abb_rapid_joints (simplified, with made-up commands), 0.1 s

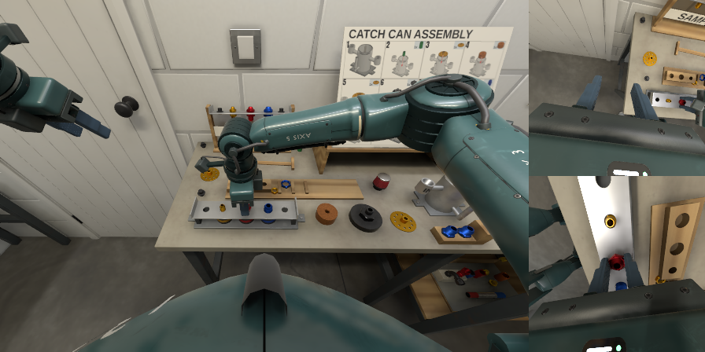R joints 95 5 -105 91 -86 75 -10, 406 51 59, 0 1 -100, 100 8 0, 25. L joints 77 78 -50 120 -96 91 34, 442 347 262, 49 -4 -87, -10 -100 -1, 50. Torso joints 405. Base. Head 0 46. Camera 110 0 474, 70 0 -72, 0 -100 0
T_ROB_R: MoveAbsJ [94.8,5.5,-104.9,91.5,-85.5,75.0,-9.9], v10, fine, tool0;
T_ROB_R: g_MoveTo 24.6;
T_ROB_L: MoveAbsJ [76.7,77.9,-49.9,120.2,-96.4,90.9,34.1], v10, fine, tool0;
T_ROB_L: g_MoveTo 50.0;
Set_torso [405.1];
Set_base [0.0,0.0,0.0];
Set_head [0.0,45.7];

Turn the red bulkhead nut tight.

T_ROB_R: MoveAbsJ [95.3,5.6,-105.4,91.8,-85.3,74.9,18.1], v20, fine, tool0;
T_ROB_R: g_MoveTo 0.0;
T_ROB_L: MoveAbsJ [76.8,77.8,-49.9,120.3,-96.4,91.1,34.2], v10, fine, tool0;
Set_base [-0.3,0.0,0.0];
Set_head [-0.1,45.7];
